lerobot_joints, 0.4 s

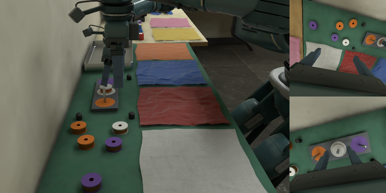R joints 87 5 -89 66 -106 82 -118, 575 20 63, 26 0 -97, 0 -100 0, 56. L joints 113 49 -102 85 -76 96 -145, 512 298 193, 2 0 -100, 0 -100 0, 104. Torso joints 267. Base. Camera 476 939 449, -3 -89 -45, -100 4 -1
{"right_j1.pos": 87.4, "right_j2.pos": 4.7, "right_j3.pos": -89.5, "right_j4.pos": 66.2, "right_j5.pos": -105.7, "right_j6.pos": 82.0, "right_j7.pos": -117.8, "right_grip.pos": 51, "left_j1.pos": 112.8, "left_j2.pos": 49.2, "left_j3.pos": -102.4, "left_j4.pos": 84.5, "left_j5.pos": -76.3, "left_j6.pos": 95.7, "left_j7.pos": -145.5, "left_grip.pos": 94, "t1.pos": 267.3, "forward.pos": 0.0, "left.pos": 0.0, "turn_left.pos": 0.0}

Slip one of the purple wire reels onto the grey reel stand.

{"right_j1.pos": 91.4, "right_j2.pos": 10.6, "right_j3.pos": -87.2, "right_j4.pos": 73.6, "right_j5.pos": -102.8, "right_j6.pos": 86.3, "right_j7.pos": -117.2, "right_grip.pos": 48, "left_j1.pos": 110.3, "left_j2.pos": 51.3, "left_j3.pos": -102.9, "left_j4.pos": 87.4, "left_j5.pos": -79.5, "left_j6.pos": 90.8, "left_j7.pos": -145.0, "left_grip.pos": 85, "t1.pos": 267.2, "forward.pos": -0.2, "left.pos": 0.1, "turn_left.pos": 0.0}
